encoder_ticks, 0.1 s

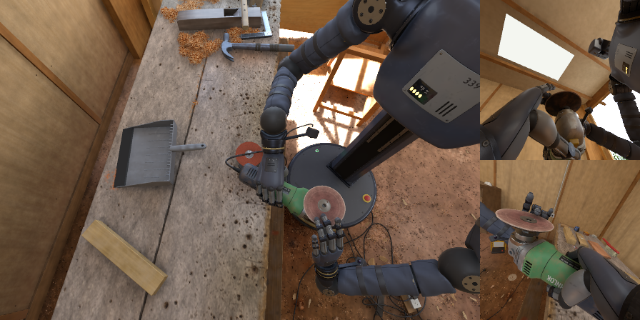R joints 10 30 -22 119 50 -57 5, 471 -72 128, 6 45 -89, 80 51 31, 30, tips 24 23 122, 20 74 124, 4 63 124, -12 65 121, -28 69 109. L joints 43 20 -78 50 16 104 64, 440 36 178, -37 -91 19, -14 -15 -98, 96, tips 18 16 121, 24 -130 110, 4 -103 123, -13 -103 120, -36 -121 88. Torso joints 720. Camera 659 -17 793, -23 -31 -92, -77 63 -1
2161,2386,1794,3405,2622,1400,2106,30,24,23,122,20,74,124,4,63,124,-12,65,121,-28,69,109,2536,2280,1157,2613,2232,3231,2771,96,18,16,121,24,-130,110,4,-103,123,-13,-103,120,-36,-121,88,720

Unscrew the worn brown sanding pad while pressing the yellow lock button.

2167,2391,1796,3410,2631,1394,2106,15,23,73,97,20,42,114,5,55,119,-12,65,121,-27,68,109,2535,2282,1157,2618,2231,3230,2769,95,15,0,124,25,-133,108,4,-90,125,-12,-86,122,-36,-121,89,721
